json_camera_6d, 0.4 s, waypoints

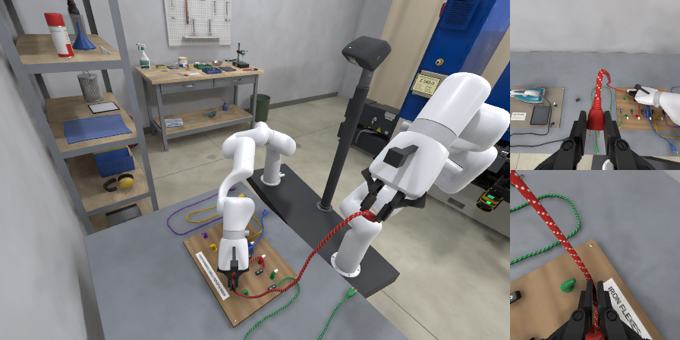R -75 382 835, -2 100 -7, -99 -2 -11, 6. L 240 72 481, -54 83 12, -60 -49 63, 23. Camera 858, 8 -82 -56
{"right": {"position": [-0.075, 0.382, 0.835], "rotation": [0.113, -0.065, -0.991, -0.993, -0.023, -0.112], "gripper": 0.006}, "left": {"position": [0.240, 0.072, 0.481], "rotation": [-0.581, -0.270, -0.768, -0.605, -0.488, 0.629], "gripper": 0.023}}

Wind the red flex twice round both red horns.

{"right": {"position": [-0.054, 0.345, 0.850], "rotation": [0.119, -0.061, -0.991, -0.993, -0.013, -0.118], "gripper": 0.046}, "left": {"position": [0.254, 0.053, 0.466], "rotation": [-0.575, -0.244, -0.781, -0.627, -0.481, 0.612], "gripper": 0.000}}
